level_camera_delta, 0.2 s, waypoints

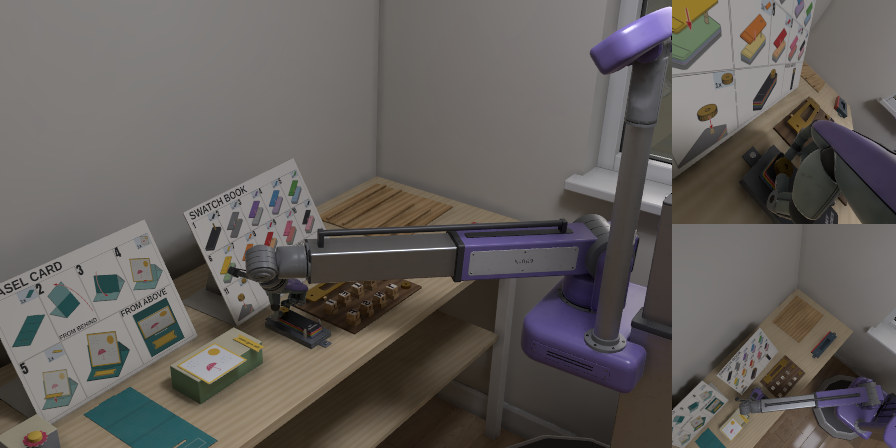R -126 1104 1731, 0 100 1, 48 -1 88, 4, tips 17 30 104, 18 66 105, 7 32 73, -8 29 67, -17 31 59. Base. Camera 1135, 0 45 90, 100 0 0

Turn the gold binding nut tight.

R500500500500500500503t500498500i500502500m500500500r500500499l500500500 B500500500
